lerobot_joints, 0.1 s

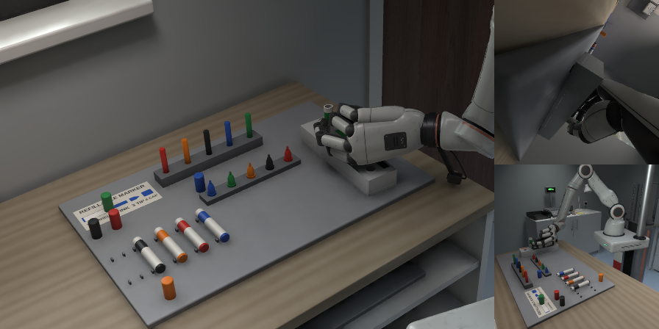R joints 16 35 123 -45 -91 -38, 678 80 82, 96 26 -13, -26 97 -1, 13, tips 22 51 177, 34 85 178, 9 85 178, -14 58 86, -30 58 77. Torso joints 510. Base. Camera -476 557 858, 80 -20 -56, -30 -95 -9
{"j1.pos": 15.6, "j2.pos": 34.7, "j3.pos": 123.3, "j4.pos": -44.5, "j5.pos": -90.8, "j6.pos": -38.5, "grip.pos": 9, "thumb_x.pos": 21.6, "thumb_y.pos": 50.8, "thumb_z.pos": 177.5, "index_x.pos": 33.8, "index_y.pos": 84.9, "index_z.pos": 178.5, "middle_x.pos": 8.9, "middle_y.pos": 84.9, "middle_z.pos": 177.8, "ring_x.pos": -13.7, "ring_y.pos": 58.1, "ring_z.pos": 85.6, "little_x.pos": -30.5, "little_y.pos": 57.5, "little_z.pos": 77.3, "t1.pos": 509.5, "forward.pos": 0.0, "left.pos": 0.0, "turn_left.pos": 0.0}

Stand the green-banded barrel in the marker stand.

{"j1.pos": 15.6, "j2.pos": 34.7, "j3.pos": 123.3, "j4.pos": -44.5, "j5.pos": -90.8, "j6.pos": -38.4, "grip.pos": 11, "thumb_x.pos": 21.6, "thumb_y.pos": 50.0, "thumb_z.pos": 177.4, "index_x.pos": 33.6, "index_y.pos": 85.7, "index_z.pos": 178.4, "middle_x.pos": 9.1, "middle_y.pos": 85.8, "middle_z.pos": 177.7, "ring_x.pos": -13.8, "ring_y.pos": 58.3, "ring_z.pos": 85.3, "little_x.pos": -30.0, "little_y.pos": 57.5, "little_z.pos": 77.3, "t1.pos": 509.5, "forward.pos": -0.1, "left.pos": -0.1, "turn_left.pos": 0.0}
